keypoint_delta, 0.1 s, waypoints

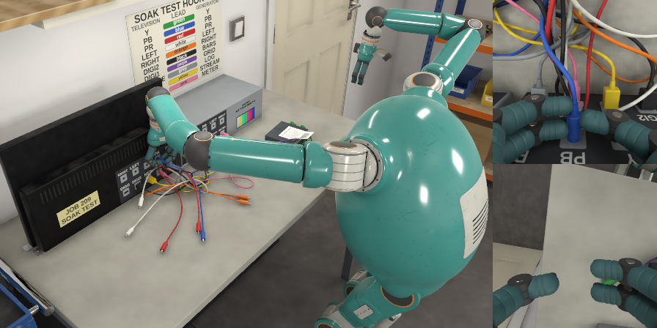R 409 734 1571, -10 99 5, -42 1 -91, 26, tips 0 -22 130, 12 21 131, -12 21 130. L -258 855 1222, -6 100 8, -65 2 -76, 6, tips 0 12 128, 12 -10 130, -12 -12 130. Base. Camera 1785, 0 57 82, 100 -1 0

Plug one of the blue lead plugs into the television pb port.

R500500500502501504498500496t500500500i500500500m500500500 L500501500491500493505500510t500506501i500493500m500496500 B499500500
